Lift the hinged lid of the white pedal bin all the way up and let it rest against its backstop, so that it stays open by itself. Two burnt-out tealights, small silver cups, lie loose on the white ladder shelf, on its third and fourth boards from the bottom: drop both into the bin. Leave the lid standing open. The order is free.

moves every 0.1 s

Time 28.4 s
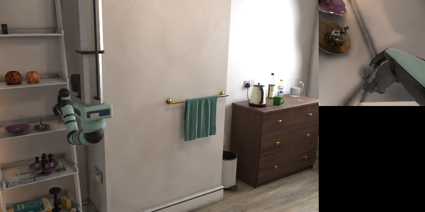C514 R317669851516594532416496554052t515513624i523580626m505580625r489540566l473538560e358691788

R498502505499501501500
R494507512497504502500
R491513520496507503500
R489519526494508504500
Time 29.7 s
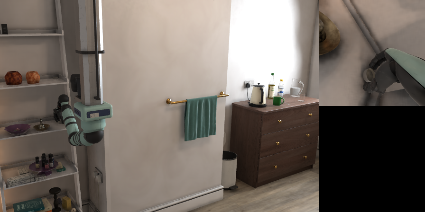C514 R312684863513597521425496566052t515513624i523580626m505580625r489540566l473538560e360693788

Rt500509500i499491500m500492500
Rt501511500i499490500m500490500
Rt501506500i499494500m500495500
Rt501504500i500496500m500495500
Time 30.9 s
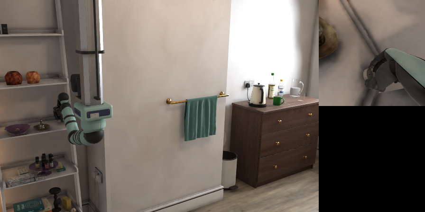C514 R312681863512597521425496566032t515523624i522569625m505569625r489540561l473538556e359690789

R496473471506495502500
R497479461508495504500t501512498r500501497l500501498
R498485457509495505500
R502489456509495506500
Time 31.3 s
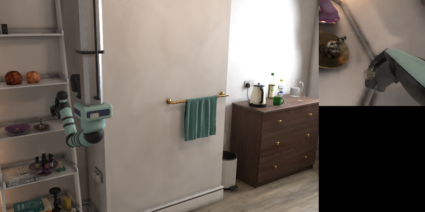C514 R311670850506595532421485559031t515523624i522569625m505569625r488541558l473538554e356696784

R504491455509495507500r500501499l500501498
R506495453510496508500
R508499451509496509500
R510506450507496508500r500501499l500501499
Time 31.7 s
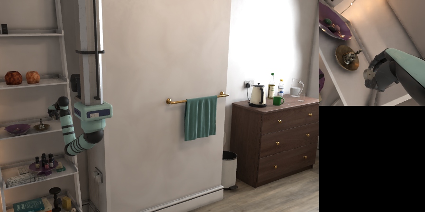C514 R313666827490587548420465549031t514523624i522569625m505569625r488542557l472540551e356709775

R511513450506496507500
R510523453503496505500
R508532457499496502500
R506540464496496499500
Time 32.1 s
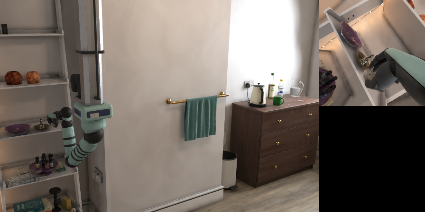C514 R317675807481584551421456542031t514523624i522569625m505569625r488543556l472540551e360724762

R505544470494497497500
R504547475492498496500
R505549479492498495500
R506550482492499494500
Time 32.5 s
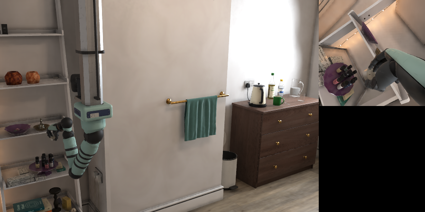C514 R319696795484589542417464543031t514523624i522569625m505569625r488543556l472540551e369738749

R508551485491500494500
R511551487491501495500
R514550488492502496500
R517549489493503496500
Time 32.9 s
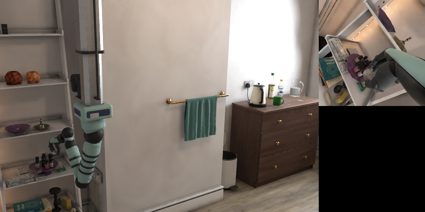C514 R324719788491595531415477548031t514523624i522569625m505569625r488543556l472540551e383747735

R519549489494504497500
R520549490494505498500
R523548491494506498500
R525547492495506498500
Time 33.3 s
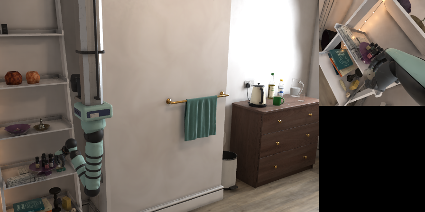C514 R333741783497598522418485556031t514523624i522569625m505569625r488543556l472540551e400752719

R526547491495507499500
R527546491495508500500
R528545491496508500500
R530544492497509501500
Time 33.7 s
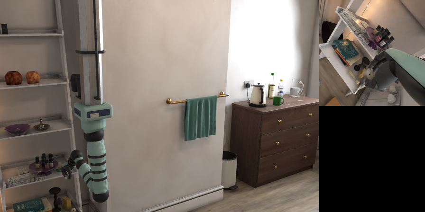C514 R345761779500599514425491566031t514523624i522569625m505569625r488543556l472540551e416751702

R531544491497510501500
R532544490497510501500
R532543491498511502500
R533542490499512502500
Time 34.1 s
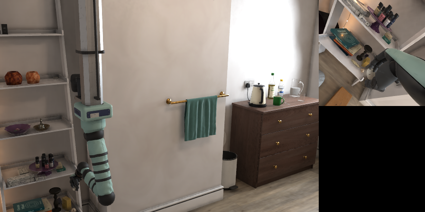C514 R359781775500600510437492577031t514523624i522569625m505569625r488543556l472540551e427746685

R533542489499512502500
R534541488499512503500
R533539487500513503500
R527533488501512503500
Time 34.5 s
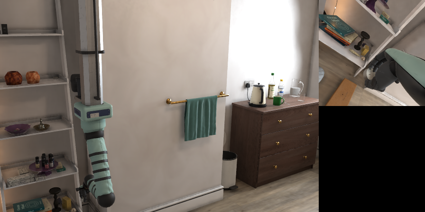C514 R372797770497600508451492587031t514523624i522569625m505569625r488543556l472540551e429739670

R522524492501509502500
R511513496500505501500
hold
hold
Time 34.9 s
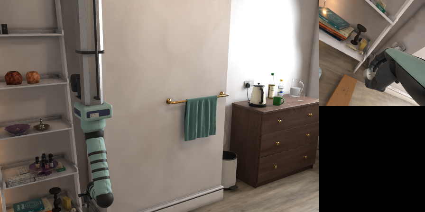C514 R379806767495599509461490592031t514523624i522569625m505569625r488543556l472540551e427736665

hold
hold
R500500500 B500498500
B500495500
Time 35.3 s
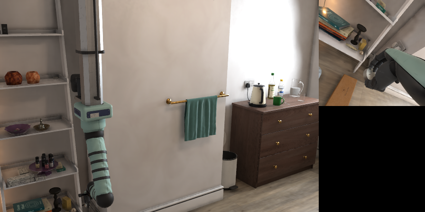C514 R379806767496599509461490591031t514523624i522569625m505569625r488543556l472540551e428737665

B500492500
B500488500
B501484500
B501481500
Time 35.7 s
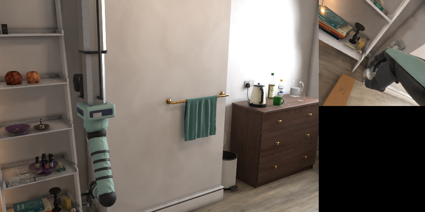C514 R383806769496599509461490591031t514523624i522569625m505569625r488543556l472540551e432737668

B500479500
B500475500
B501472500
B501469500
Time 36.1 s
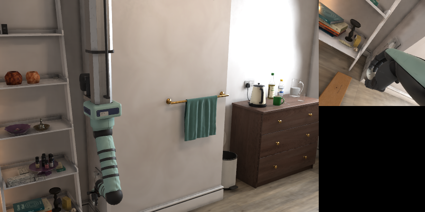C514 R393806775496599509461490591031t514523624i522569625m505569625r488543556l472540551e441737674

B501466500
B501462500
B501459499
B501457499
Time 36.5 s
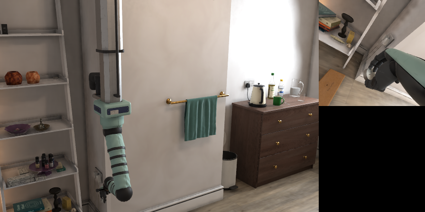C514 R407806785496599509461490592031t514523624i522569625m505569625r488543556l472540551e455737683

B501455500
B501452500
B501449500
B501446500
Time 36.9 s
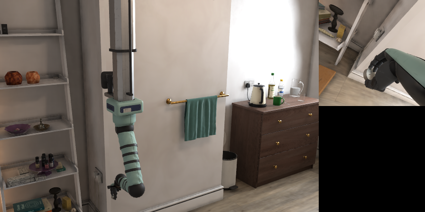C514 R424806796496599509461490592031t514523624i522569625m505569625r488543556l472540551e472737695

B502444500
B502442500
B502440500
B501438500
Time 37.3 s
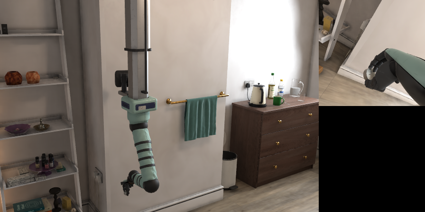C514 R446806811496599509461490592031t514523624i522569625m505569625r488543556l472540551e494737709

B501436499
B501434499
B502433500
B502431500
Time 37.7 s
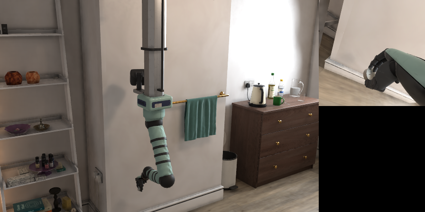C514 R471806826496599509461490592031t514523624i522569625m505569625r488543556l472540551e518737725

B502430500
B502429500
B502428500
B502427499
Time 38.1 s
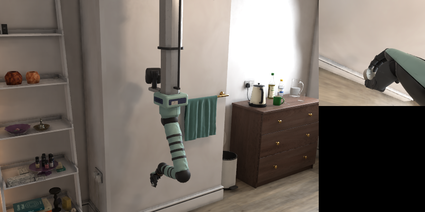C514 R494806842496599509461490592031t514523624i522569625m505569625r488543556l472540551e545737742

B502426499
B501426500
B501426500
B502425500
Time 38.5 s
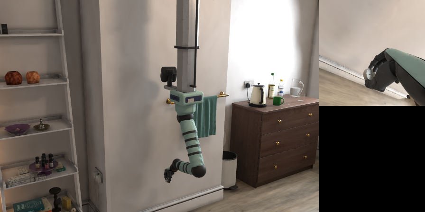C514 R521806860496599509461490592031t514523624i522569625m505569625r488543556l472540551e572737760

B502425500
B502425500
B502425499
B502426499
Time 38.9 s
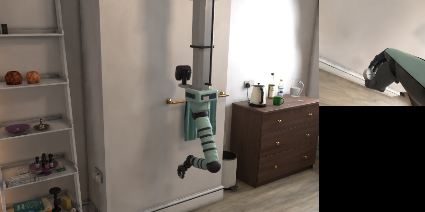C514 R553806880496599509461490592031t514523624i522569625m505569625r488543556l472540551e600737779

B502427500
B502427500
B502427500
B502429500
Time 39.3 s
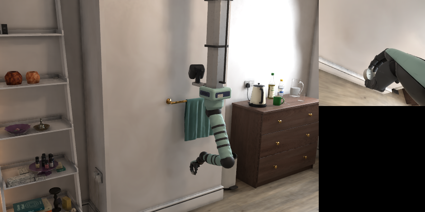C514 R580806898496599509461490592031t514523624i522569625m505569625r488543556l472540551e628737796

B501430500
B501432499
B502433499
B502434500
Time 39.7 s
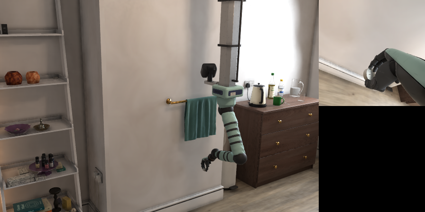C514 R606806915496599509462490592031t514523624i522569625m505569625r488543556l472540551e653737813

B502436500
B501438500
B501440500
B501442500
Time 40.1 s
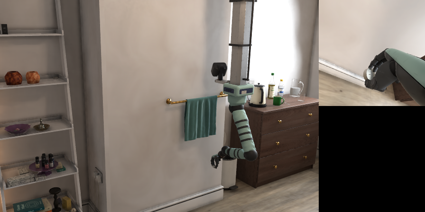C514 R630806930496599509462490592031t514523624i522569625m505569625r488543556l472540551e677737828

B502444500
B502446500
B501449499
B501452499
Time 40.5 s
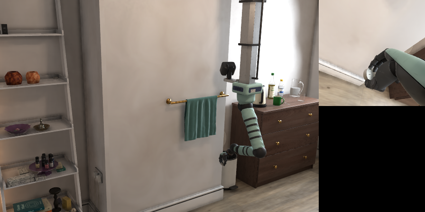C514 R650806943496599509462490592031t514523624i522569625m505569625r488543556l472540551e697737841

B501454500
B501457500
B501460500
B501463500
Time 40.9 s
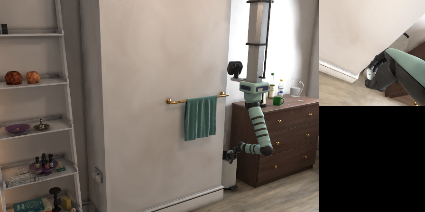C514 R666806954496599509462490592031t514523624i522569625m505569625r488543556l472540551e713737851

B501466500
B501469500
B501472500
B500475500
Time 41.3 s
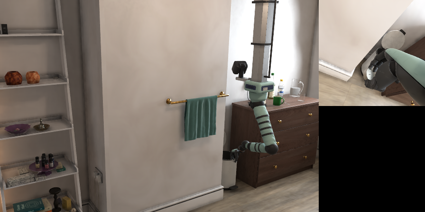C514 R678806961496599509462490592031t514523624i522569625m505569625r488543556l472540551e725737859

B500478500
B500482500
B501485500
B501489500
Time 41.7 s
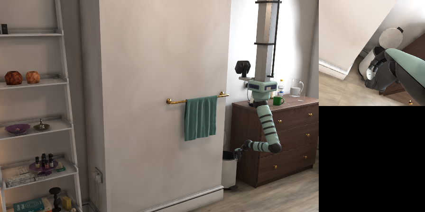C514 R685806965496599509462490592031t514523624i522569625m505569625r488543556l472540551e732737864

B500492500
B500495500
hold
hold
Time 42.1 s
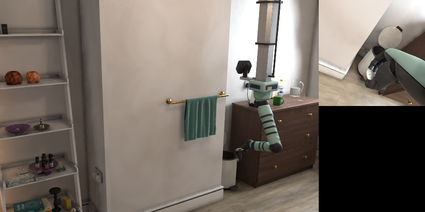C514 R687806967496599509462490592031t514523624i522569625m505569625r488543556l472540551e734737865

hold
hold
hold
hold
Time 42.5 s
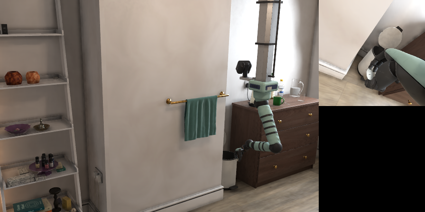C514 R687806967496599509462490592031t514523624i522569625m505569625r488543556l472540551e734737865

hold
R500501513501502500500
R501503527503504501500
R500503541504506501500
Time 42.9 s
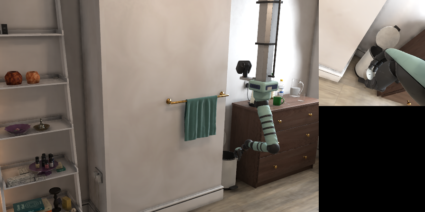C514 R687807975495599512466487593031t514523624i522569625m505569625r488543556l472540551e730739868

R500503547504507501500
R502503551504506501500
R502503551504505501500
R501503551503505501500
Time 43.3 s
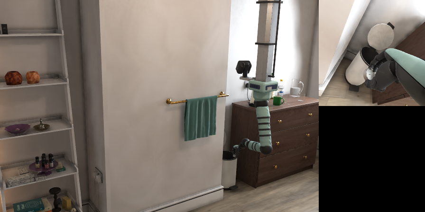C514 R688808997495598518474481595031t514523624i522569625m505569625r488543556l472540551e722747882

R501503551503505500500
R500503551503504500500
R498503551
R496503550501502500500
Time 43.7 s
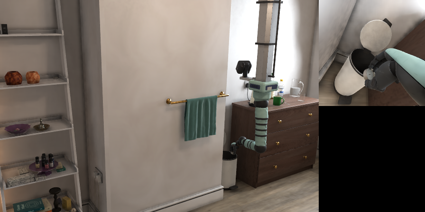C514 R687810999496598521479479595031t514523624i522569625m505569625r488543556l472540551e716752902

R493503551
R489505549499500500500
R487507548497499500500
R485510545496499499500
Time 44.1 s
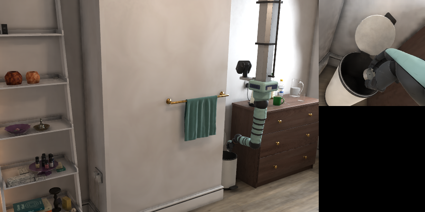C514 R682813999496598518479481596031t514523624i522569625m505569625r488543556l472540551e711752925

R484513540496499499500
R485517531495499499500
R488519523494499498500
R491517515494499498500
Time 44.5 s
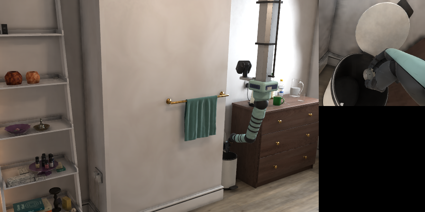C514 R676821999498600510477490597031t514523624i522569625m505569625r488543556l472540551e706746946

R494512509496499499500t500509498i500495499m500497499
R498507503498499500500t500503500i500498500m500499500
Rt500499500i500501500m500501500
hold
